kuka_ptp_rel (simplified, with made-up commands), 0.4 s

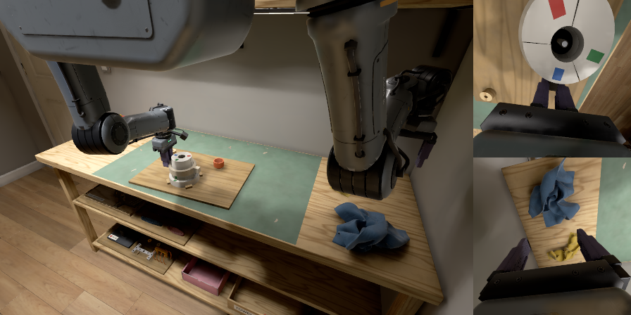R joints 6 15 14 98 36 -112 -50, 424 -457 260, 0 0 -100, 0 100 0, 94. L joints -5 -7 13 89 39 -80 42, 359 330 78, 0 0 -100, -100 -6 0, 17. Torso joints 743. Base. Camera -284 -289 598, 78 37 -51, 42 -91 0

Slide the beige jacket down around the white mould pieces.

L: PTP_REL {A1 0.11, A2 0.15, A3 -0.05, A4 -0.11, A5 0.10, A6 -0.34, A7 0.05}
L: GRIP(58.1)
